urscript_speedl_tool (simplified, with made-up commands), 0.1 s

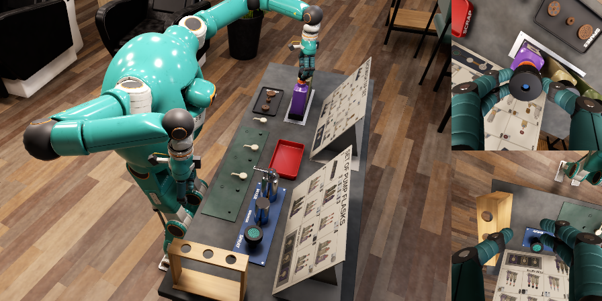R -105 774 658, 0 100 0, 5 0 100, 36, tips 0 -27 145, 12 26 147, -12 26 147. L 324 836 1363, -1 100 -3, -16 3 99, 35, tips 0 26 145, 12 -25 146, -12 -26 146. Base. Camera 1866, 0 69 73, 100 0 0

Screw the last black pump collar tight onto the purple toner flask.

right: speedl(in_tool([0.000, 0.000, 0.000, 0.00, 0.00, 0.00]), a=5)
right: rq_move(182)
right: set_thumb([0.000, 0.000, 0.000])
right: set_index([0.000, 0.000, 0.000])
right: set_middle([0.000, 0.000, 0.000])
left: speedl(in_tool([0.000, 0.001, 0.022, 0.00, 0.00, 0.00]), a=5)
left: rq_move(216)
left: set_thumb([0.000, 0.000, 0.000])
left: set_index([0.000, 0.000, 0.000])
left: set_middle([0.000, 0.000, 0.000])
set_base([0.000, 0.000, 0.00])
